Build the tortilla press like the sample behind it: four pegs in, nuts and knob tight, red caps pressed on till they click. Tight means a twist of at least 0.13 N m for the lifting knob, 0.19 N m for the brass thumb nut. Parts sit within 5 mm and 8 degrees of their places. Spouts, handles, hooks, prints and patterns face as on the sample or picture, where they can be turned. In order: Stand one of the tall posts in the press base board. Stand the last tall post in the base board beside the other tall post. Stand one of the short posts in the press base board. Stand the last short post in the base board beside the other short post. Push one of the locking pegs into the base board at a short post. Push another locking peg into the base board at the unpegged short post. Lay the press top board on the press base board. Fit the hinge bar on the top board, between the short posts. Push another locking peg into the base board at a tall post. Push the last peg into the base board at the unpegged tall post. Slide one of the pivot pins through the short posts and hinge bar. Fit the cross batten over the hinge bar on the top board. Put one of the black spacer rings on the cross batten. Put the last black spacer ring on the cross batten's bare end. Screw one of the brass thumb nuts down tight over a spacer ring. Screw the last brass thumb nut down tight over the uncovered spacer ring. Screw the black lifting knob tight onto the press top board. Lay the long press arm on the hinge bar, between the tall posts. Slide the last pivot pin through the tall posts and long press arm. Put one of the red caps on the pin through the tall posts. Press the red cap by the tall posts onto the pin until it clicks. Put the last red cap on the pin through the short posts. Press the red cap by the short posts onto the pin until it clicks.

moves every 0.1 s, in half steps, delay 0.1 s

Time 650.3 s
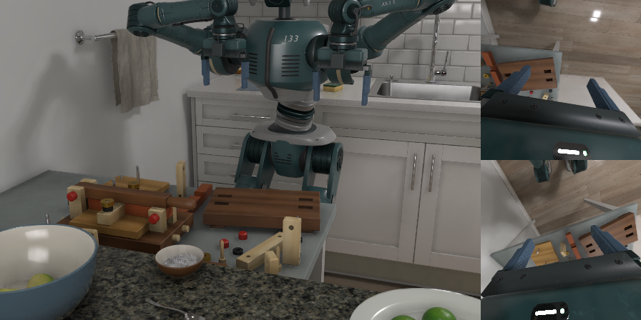C518 R491568624500600500589500455110e428525664 L562570576500600500589500455110e628508613

hold
B504500499
B513500498
B526500496
B539501494
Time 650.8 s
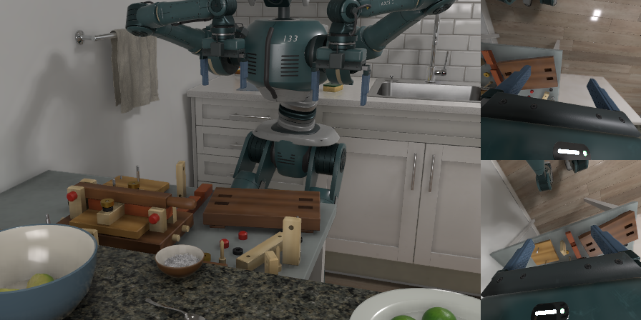C518 R489568622500600499589500455110e427525663 L561570573500600499589500454110e627508610

B550501491
B558501490
B563500489
B565500489
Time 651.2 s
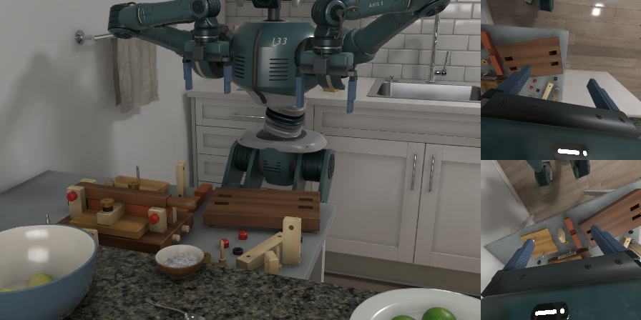C518 R476568601500600500588500452110e414525643 L546570550500600499588500452110e612508584

B564501489
B560501490
B553501491
B544500493
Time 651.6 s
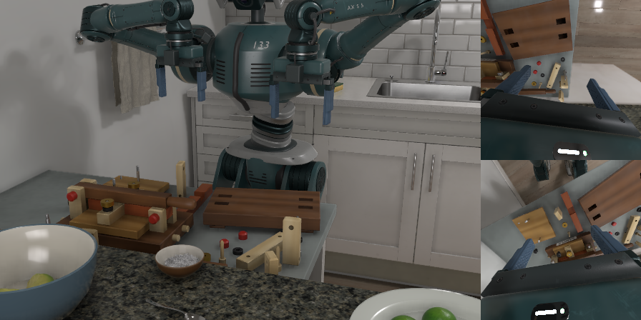C518 R463569581500600500587500450110e404525628 L531570529500600500586500449110e600508564

B532500495
B519500497
hold
hold
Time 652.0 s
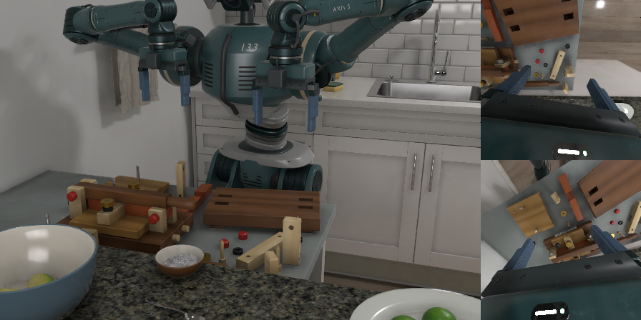C518 R455569571500600500586500449110e396525617 L523570518500600500585500448110e592508550

hold
hold
hold
hold
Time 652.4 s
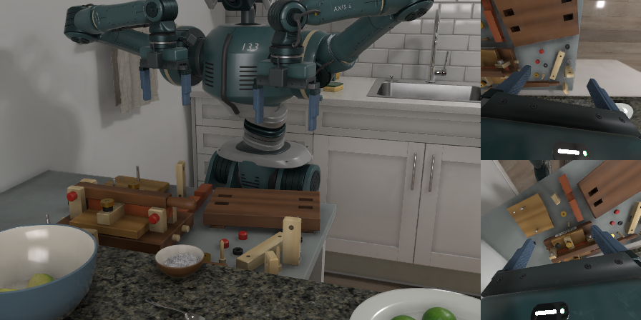C518 R456568572500600500586500449110e396525617 L524570519500600500585500448110e592508551

hold
hold
L502500499
L506498498500498500500
L512496496498496501500
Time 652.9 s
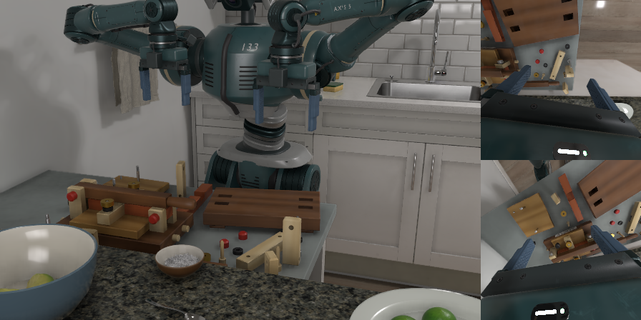C518 R456568572500600500586500449110e396525617 L524570519500600500586500448110e592508550

L518494494498494501500e513500510
L522494493498492501500e516498513
L527492492498490501500e520502515
L533492490498488504500e525506519
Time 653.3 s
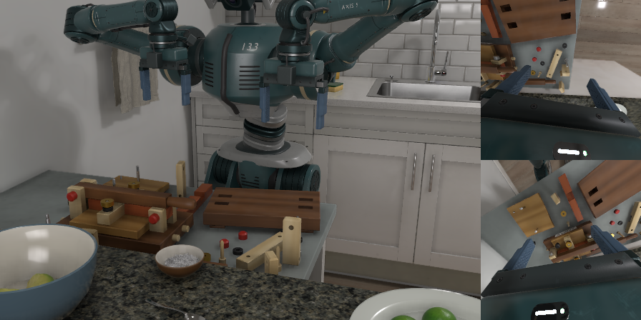C518 R456568572500600500586500449110e396525617 L529569517499600498588500453110e596508553

L537492489498486504500e527508522
L540492489498486504500e530510522
L544494491498486504500e533514522
L545494492499484506500e535516526
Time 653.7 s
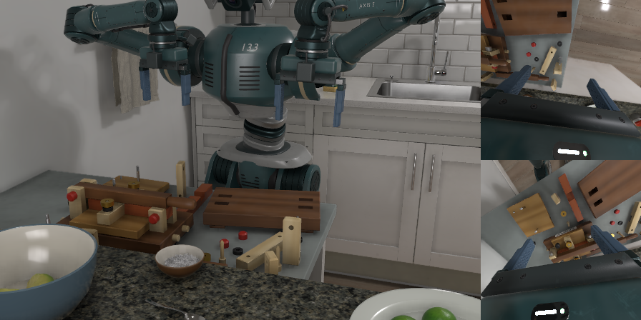C518 R456568572500600500586500449110e396525617 L536567515496600497592503461110e600510556

L546498494501484507500e535520526
L545500495502484509500e535524526
L543504497502484509500e536530523
L543508499503484510500e536534523
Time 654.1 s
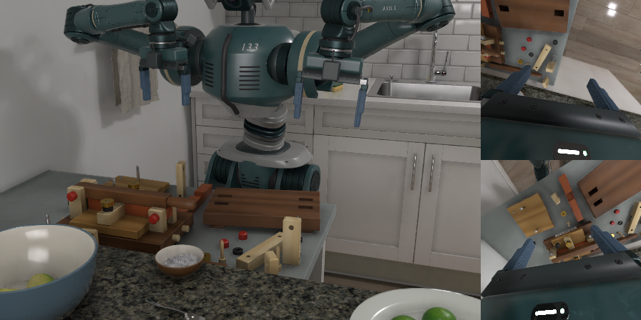C518 R456568572500600500586500449110e396525617 L547567513489599497596510474110e610516563

L537512501504486512500e533538520
L531514504506488511500
L524518504507490512500
L517522505507492512500e525552509
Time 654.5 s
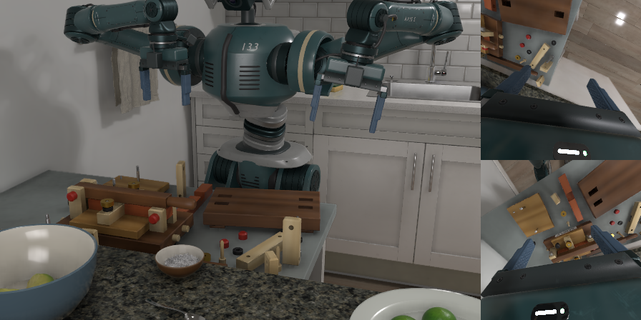C518 R456568572500600500586500449110e396525617 L553569514482598499597518483110e616523566

L509524505508494514500e521554504
L502526506508496514500e516556498
L493526508507500512500e512558493
L483526508509502511500e504554486
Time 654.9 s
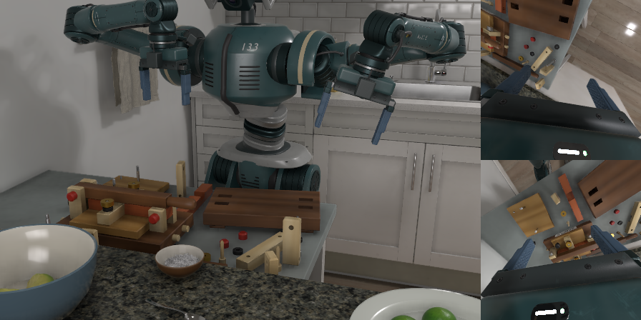C518 R456568572500600500586500449110e396525617 L554574515471596504595529488110e620534567

L475524507509504511500e497548480
L469522506507508509500e495550474
L462516507506510508500e489544470
L458512508505512506500e484532464
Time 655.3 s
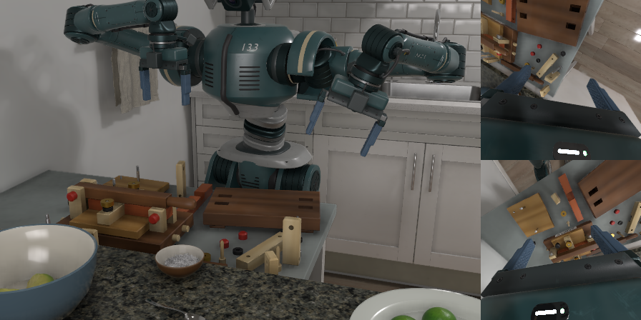C518 R456568572500600500586500449110e396525617 L548580517464593511591538485110e619547562

L455512508504514502500
L454506506501516502500
Re500502500 L455502508500516500500e473512463
L457498506499516498500e474502464
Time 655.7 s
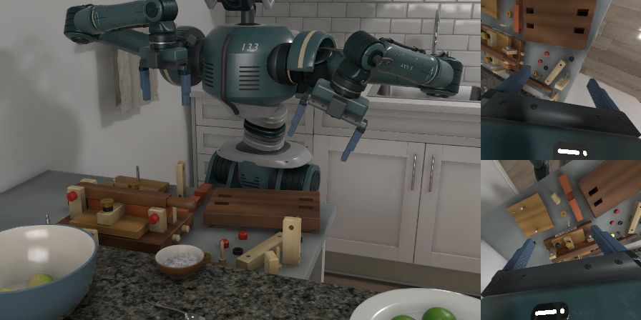C518 R456568572500600500586500449110e396525617 L539581518464592517589539476110e614552554

Re498500501 L455494508496516495500e467494462
Re502500499 L457494506497516492500e467490462
L464492506495516491500e468486469
Re500500500 L470488504494514489500e469480471
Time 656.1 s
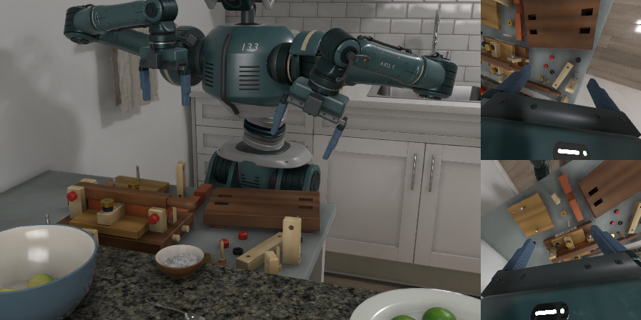C518 R456568572500600500586500449110e396525617 L531580519470594518587535466110e609551548

L474488503491512489500e470472475
L478486502491512489500e473472478
L481484502490510487500e475470481
L487486500490508487500e475468484
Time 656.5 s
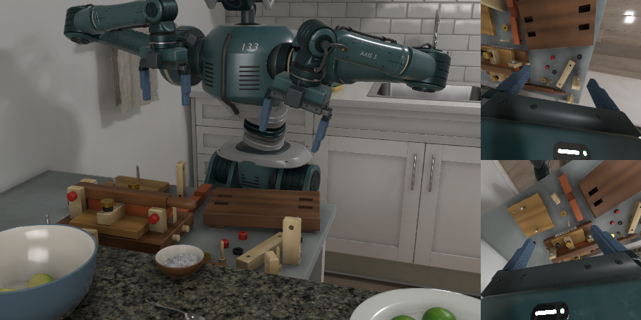C518 R456568572500600500586500449110e396525617 L525578520479597515586525456110e603546542

L490484497490508487500e477468487
L493484498490506487500e480468491
L495484497491504489500e482468494
L498486497491504489500e488470497
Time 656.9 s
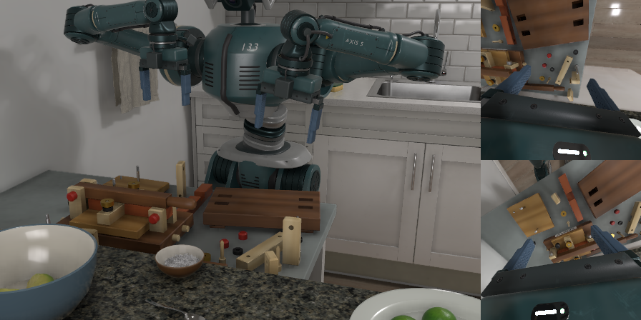C518 R456568572500600500586500449110e396526617 L523574520489599508586513451110e598539540

L499486496491502489500e489472499
L502488496493502491500e490474500
L502490496494502492500e493480501
L502490496493500495500e494482502
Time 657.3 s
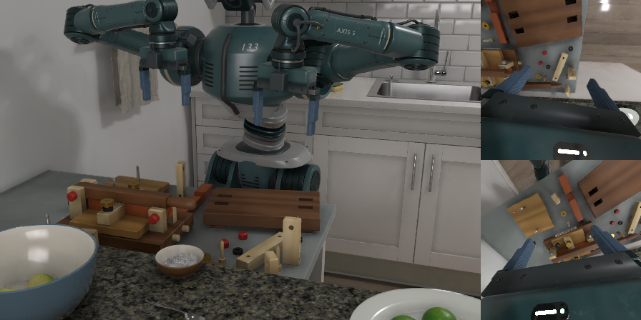C518 R456568572500600500586500449110e396526617 L523572519497600503586505449110e595533539

L500492497495500497500e497486502
L502494499498500497500
hold
L500500500499500498500
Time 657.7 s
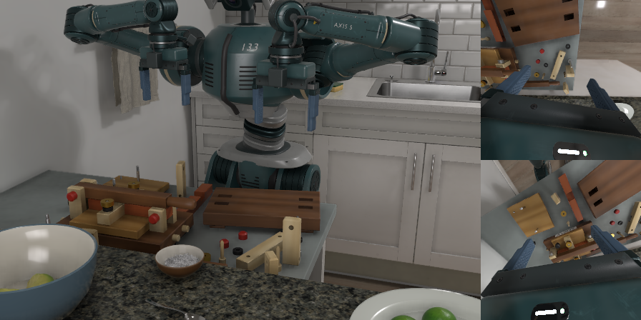C518 R456568572500600500586500449110e396526617 L524570518499600500586500448110e594530539

L500500500
hold
hold
R491502502 L489504511500516500460
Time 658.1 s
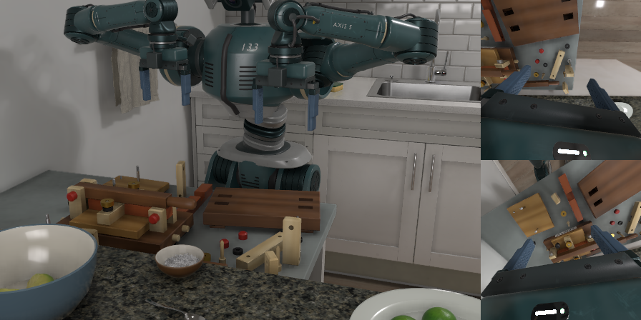C518 R456568572500600500586500449110e396526617 L524570518500600499586500448110e594530539

R482504504 L475510527500534500460
R471506505 L459514542500552500460
R464506506 L451516551500566500460
R459508507 L445520556502574499460e461484483
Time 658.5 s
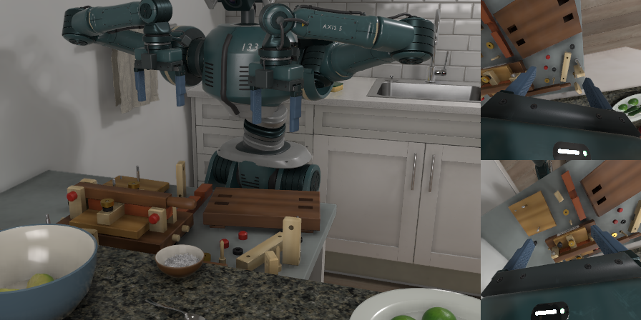C518 R451569573500600500586500449110e394527619 L518572525500600499568500427087e592530538

R457508506 L442522559503578500460e452482482
R455508508 L442520561501578502465
R458506508 L442520561500578500500
R458506508 L443520560500580500500
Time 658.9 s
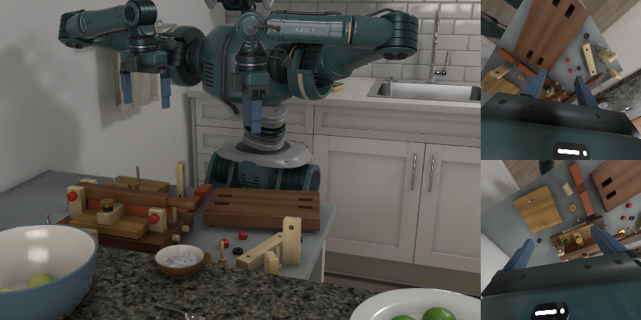C518 R442571574500600500586500449110e389529625 L506577537500600500518500402051e582527534

R457508506 L442522561501580502500
R457508506 L442522561501578502500e429494485
R458508508 L442522561500578500500e423492487
R458508508 L443520560500580500500e420498489
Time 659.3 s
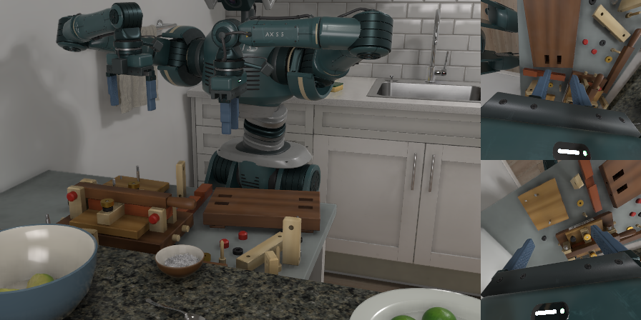C518 R433572576500600500586500449110e385532631 L494581550500600500461500408039e568526530

R458508508 L443520560503580500500e417506492
R457508506 L442522559503578500500e415508496
R457508506 L440522560501578502500
R458508508 L442524561501578502500
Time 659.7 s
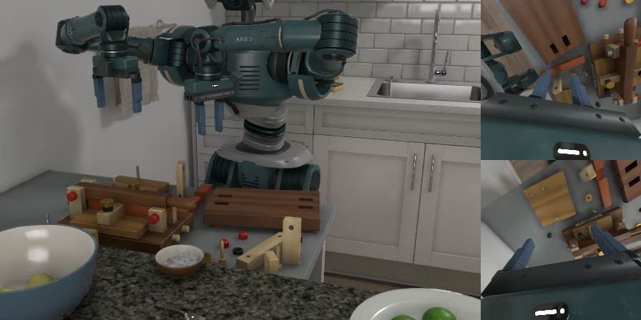C518 R424574578500600500586500449110e382535638 L481586563500600500417500445039e550526528

R458506508 L443526560501578502500
R457506506 L440532563500574500500e408518516
R457508506 L438540564500566500500e406522523
R462508507 L446548558501546502500e420524525
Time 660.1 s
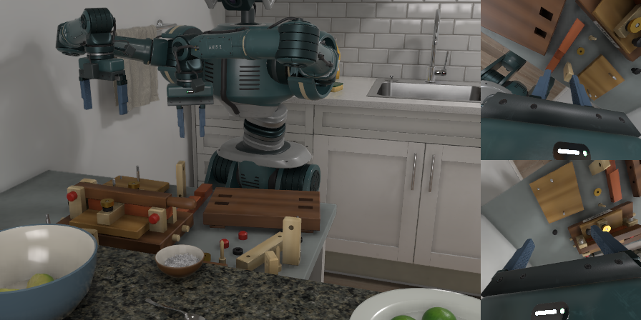C518 R415575579500600500586500449110e380537643 L469592577501600500400501497039e530530530

R471506505 L459552545501524502500
R481502502 L477544526
R488502501 L490530510498502501500
L497516502
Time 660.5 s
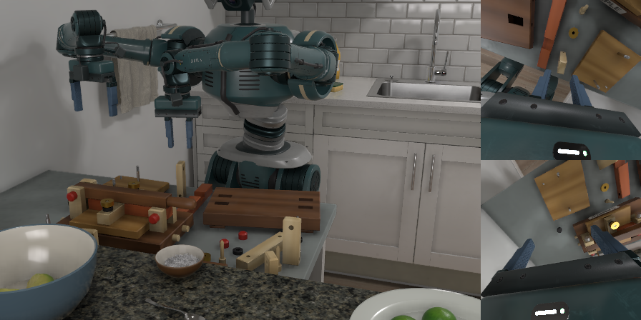C518 R409577580500600500586500449110e379539647 L461602585501600501401500514039e517535535

R497500500 L498506501
L500502500
hold
hold
L502512499
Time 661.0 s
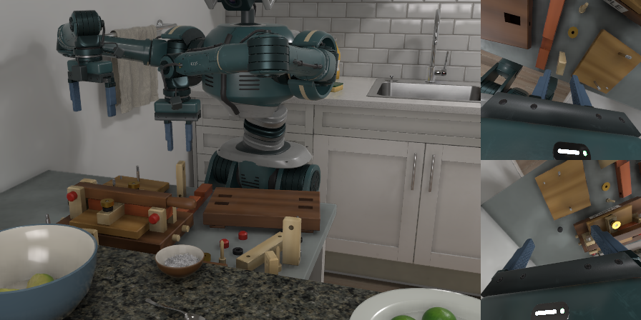C518 R409577580500600500586500449110e379539647 L461603585500600500401500514039e516536535

L500526497
R500500500502500499500 L500538497501500502500
L499540498
L502538499
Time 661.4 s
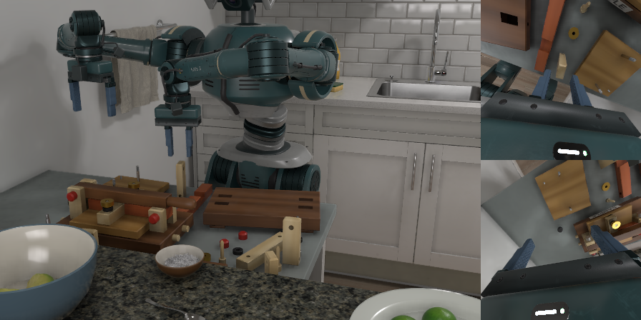C518 R409577580500600500586500449110e379539647 L461608585500600500401500514039e516539534

L500532500
L500526500
L500520500
L500512500
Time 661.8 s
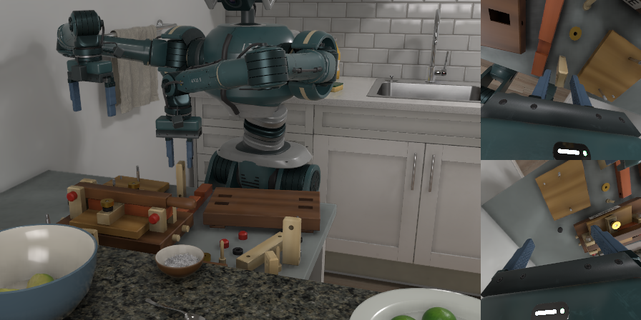C518 R409577580500600500586500449110e379539647 L461615584499600501401499514039e515543534

hold
L500502500
L500500500500500500462
hold
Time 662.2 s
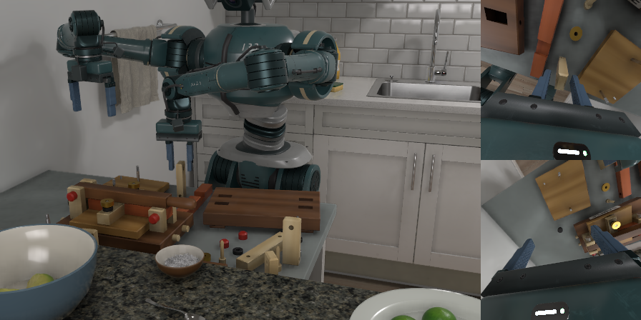C518 R409577580500600500586500449110e379539647 L461616584499600501401499514039e515544534

hold
L500500500
hold
hold
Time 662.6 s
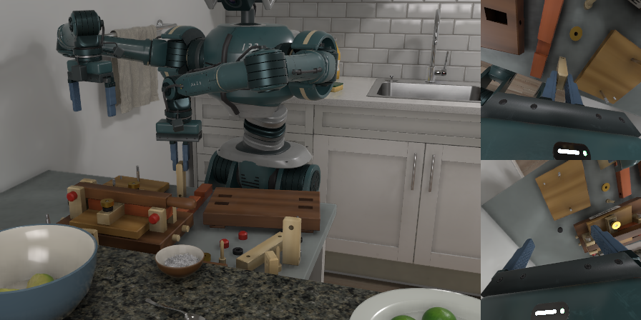C518 R409577580500600500586500449110e379539647 L461616584499600501401499514017e515544534

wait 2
L500476500
L503452498500494500500
L516438488500474500500e525460493
L529438479500452500500e540454489
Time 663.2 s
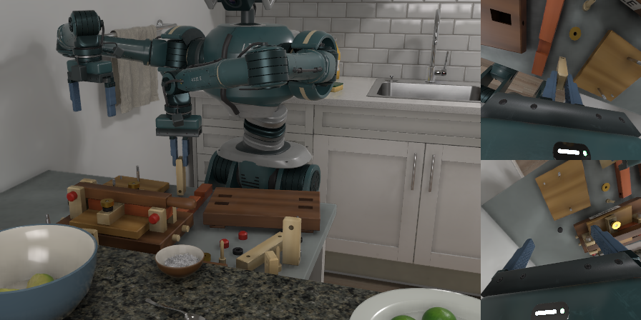C518 R409577580500600500586500449110e379539647 L461611584499600501401499512017e516542534

L540448471500434500500e552462485
L546464468500424497500e556472484
L547474466500420497500e559478484
L548480464500418500500e564476488
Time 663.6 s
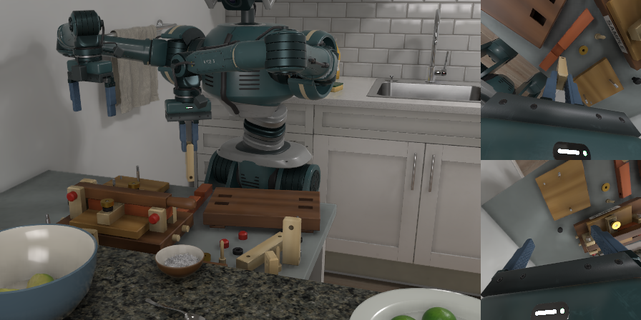C518 R409577580500600500586500449110e379539647 L469601579499600500405499469017e526534531

L551484465500418500500
L551486465500420500500
L553492463500420497500
L551500465500422497500
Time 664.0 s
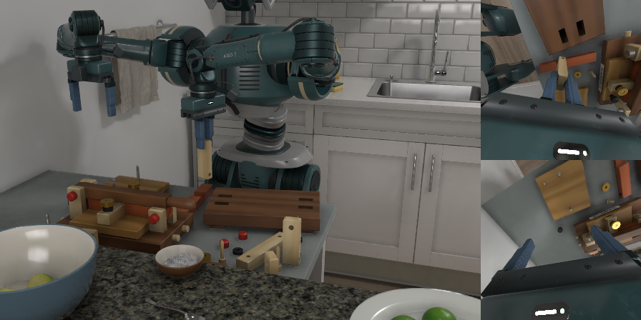C518 R409577580500600500586500449110e379539647 L479597571499600500438499421017e540530528

L546514468500434500500e559498497
L539526472500450500500
L525528483500472500500
L509526493
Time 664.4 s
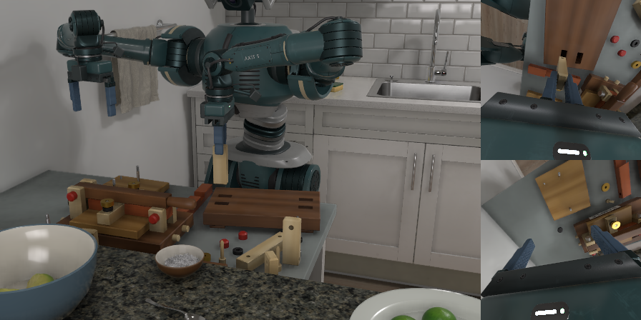C518 R409577580500600500586500449110e379539647 L489600564499600500482500402017e553530527

L503516498
L500508500
L500502500500500500500
hold
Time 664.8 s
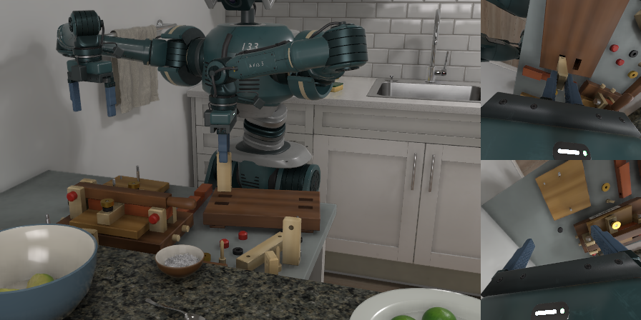C518 R409577580500600500586500449110e379539647 L491603563499600500486500401017e554532526

hold
L500502500
L500506500
L500510500
L500512500
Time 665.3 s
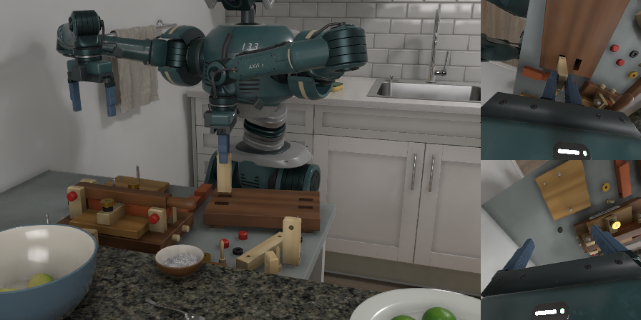C518 R409577580500600500586500449110e379539647 L491604563499600500486500401017e554532526

L500514500
L500516500
L500516500
L500514500
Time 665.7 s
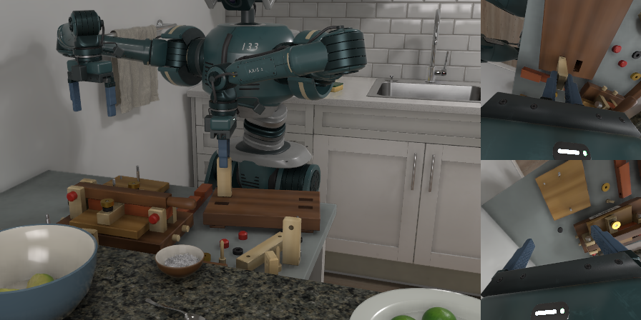C518 R409577580500600500586500449110e379539647 L491607563499600500486500401017e554534526

L500512500
L500510500
L500508500
hold
